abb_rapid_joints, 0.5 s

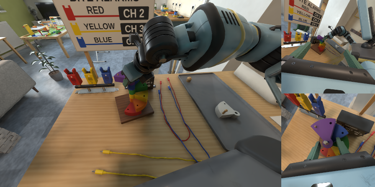R joints 139 35 -90 118 -103 73 58, 527 -64 177, 49 26 -83, 48 -88 1, 52. L joints 30 52 59 134 -46 74 -4, 318 323 328, 46 -88 -7, -85 -46 23, 110. Torso joints 319. Base. Head -15 46. Camera 219 -21 420, 67 -18 -72, -26 -97 0
T_ROB_R: MoveAbsJ [138.7,35.2,-90.1,117.7,-102.9,72.9,58.1], vmax, fine, tool0;
T_ROB_R: g_MoveTo 51.7;
T_ROB_L: MoveAbsJ [29.8,52.3,59.4,133.9,-46.1,73.8,-4.1], vmax, fine, tool0;
T_ROB_L: g_MoveTo 110.0;
Set_torso [318.6];
Set_base [0.0,0.0,0.0];
Set_head [-15.1,46.0];

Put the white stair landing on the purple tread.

T_ROB_R: MoveAbsJ [142.0,42.3,-87.2,124.2,-99.2,77.7,61.2], vmax, fine, tool0;
T_ROB_R: g_MoveTo 70.3;
T_ROB_L: MoveAbsJ [29.8,52.4,59.3,133.9,-46.2,73.7,-4.1], vmax, fine, tool0;
Set_head [-15.3,46.0];
